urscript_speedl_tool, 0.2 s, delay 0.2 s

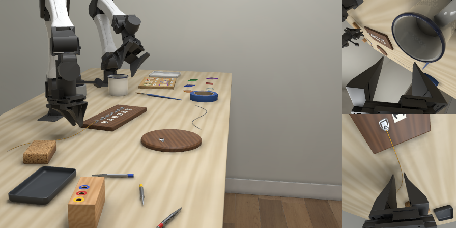R -281 394 1375, 1 100 -7, 88 -4 -47, 24. L -182 324 1916, 19 60 -77, 64 52 56, 75. Camera 432, 0 26 97, 100 -1 0

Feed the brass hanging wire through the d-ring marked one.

speedl(in_tool([-0.003, 0.006, 0.001, -0.02, 0.00, 0.02]), a=5) # right
rq_move(173) # right
speedl(in_tool([0.000, 0.000, 0.000, 0.00, 0.00, 0.00]), a=5) # left
rq_move(0) # left
